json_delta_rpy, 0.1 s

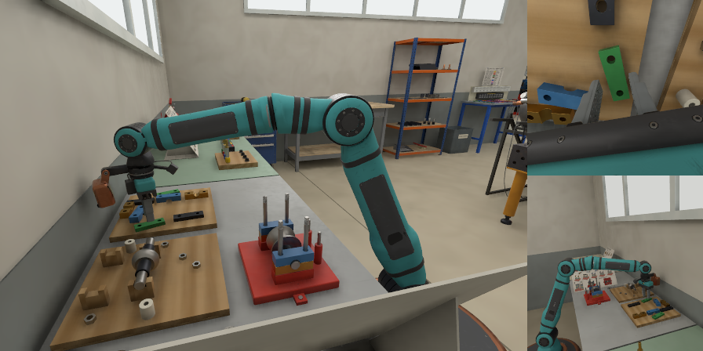R 821 -226 908, 0 0 -100, -29 96 0, 38. Base. Camera 667 551 1282, -23 -91 -34, -97 25 -1

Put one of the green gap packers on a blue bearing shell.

{"arm": {"position": {"x": -0.1, "y": 0.3, "z": -6.2}}}
